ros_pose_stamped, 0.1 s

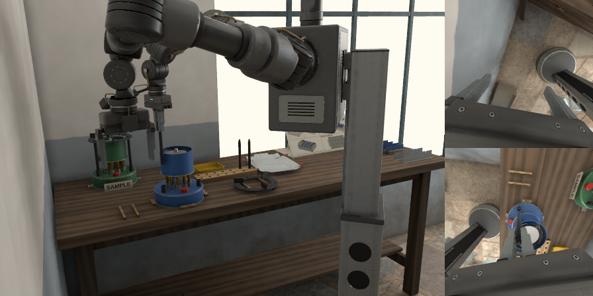R 592 -40 306, 0 -1 -100, 89 -45 0, 10. L 431 401 321, 0 0 -100, -61 -79 0, 110. Base. Camera -123 1187 582, 35 -90 -25, -94 -35 -3
right_pose: {position: {x: 0.5922, y: -0.0399, z: 0.3056}, orientation: {x: 0.852, y: 0.524, z: -0.003, w: 0.002}}
right_gripper: {position: 0.0104}
left_pose: {position: {x: 0.4305, y: 0.4007, z: 0.3213}, orientation: {x: -0.947, y: 0.322, z: 0.000, w: 0.002}}
left_gripper: {position: 0.1100}
base: {forward: 0.0000, left: 0.0000, turn_left: 0.000}

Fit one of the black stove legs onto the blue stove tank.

right_pose: {position: {x: 0.5940, y: -0.0382, z: 0.2494}, orientation: {x: 0.850, y: 0.527, z: -0.003, w: 0.002}}
right_gripper: {position: 0.0005}
left_pose: {position: {x: 0.4304, y: 0.4010, z: 0.3211}, orientation: {x: -0.947, y: 0.322, z: 0.000, w: 0.002}}
base: {forward: -0.0001, left: 0.0000, turn_left: 0.000}
